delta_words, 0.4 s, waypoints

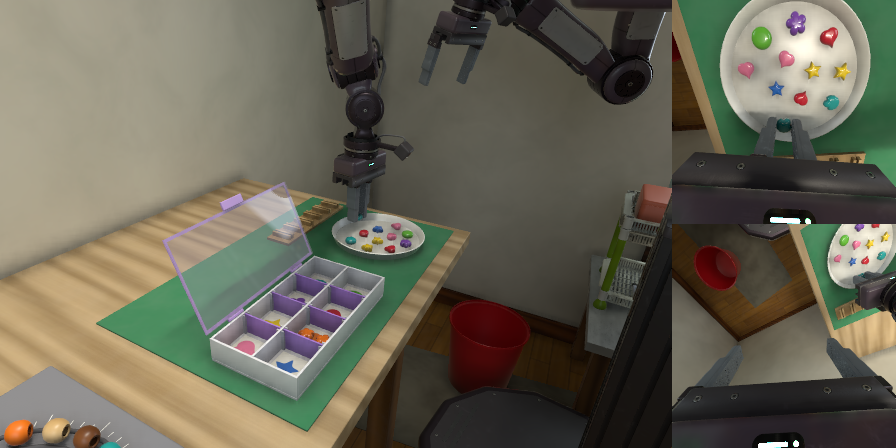R 227 103 950, -18 97 19, -79 -2 -61, 110. L 54 349 801, -1 100 1, -61 0 -79, 19. Camera 1169, 1 42 91, 100 -3 0

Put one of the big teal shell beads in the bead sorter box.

R near 1 L left 47 up 36 near 145 tipaway 2 ccw 6 tipleft 3 close 19
